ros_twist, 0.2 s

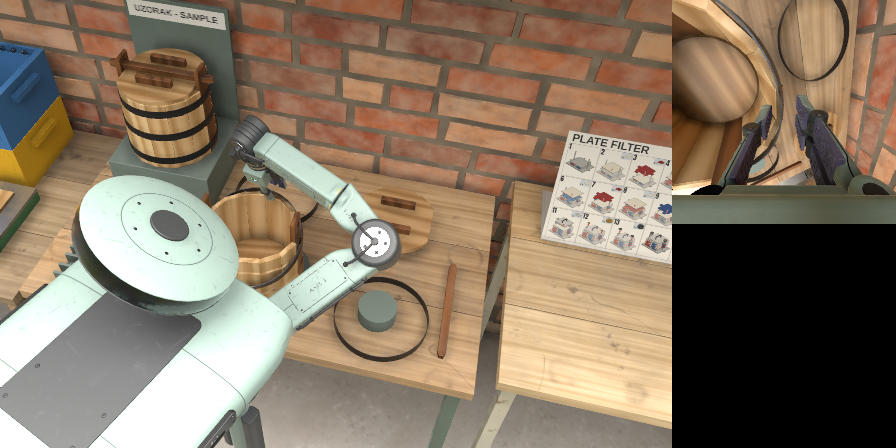R 635 196 261, 33 4 -94, 94 12 33, 30. Base. Camera -245 -530 1423, 56 35 -75, 55 -83 3

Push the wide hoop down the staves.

twist: {linear: {x: -0.053, y: -0.071, z: 0.136}, angular: {x: 0.48, y: 0.39, z: -0.23}}
gripper: {position: 0.036}
cmd_vel: {linear: {x: 0.000, y: 0.000}, angular: {z: 0.00}}
